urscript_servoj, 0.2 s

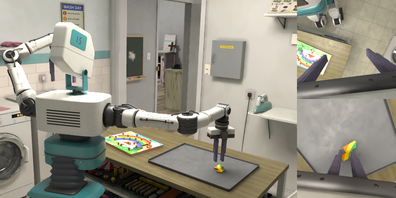R joints 83 103 -82 79 -88 92 -51, 268 -685 65, 0 1 -100, 46 -89 -1, 26. L joints 157 39 -117 87 139 -112 46, 356 236 406, 0 0 -100, 0 100 0, 128. Torso joints 323. Base. Camera -1274 -709 697, 95 25 -21, 26 -97 2
servoj([1.4529, 1.7919, -1.4342, 1.3742, -1.5411, 1.6019, -0.8953]) # right
rq_move(203) # right
servoj([2.7465, 0.6751, -2.0435, 1.5174, 2.4301, -1.9561, 0.7946]) # left
rq_move(0) # left
set_torso([0.323])
set_base([0.000, 0.000, 0.0000])

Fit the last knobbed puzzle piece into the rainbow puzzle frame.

servoj([1.4303, 1.7713, -1.4557, 1.2957, -1.5419, 1.5590, -0.9586]) # right
set_base([0.000, 0.000, 0.0003])
